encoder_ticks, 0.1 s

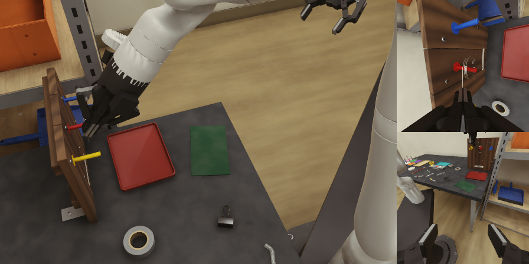R joints -10 3 0 135 -68 64 128, 349 -122 1038, 19 81 -56, 96 -27 -6, 85. L joints 38 19 43 97 23 43 29, 596 439 1069, 41 49 -77, -52 -57 -64, 0. Camera 194 723 1607, 33 -53 -78, -86 -51 -1
1933,2088,2050,3582,1279,2771,3504,85,2475,2269,2540,3153,2313,2539,2380,0

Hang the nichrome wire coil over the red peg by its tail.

1933,2088,2050,3582,1279,2771,3503,85,2454,2279,2534,3151,2303,2524,2393,0
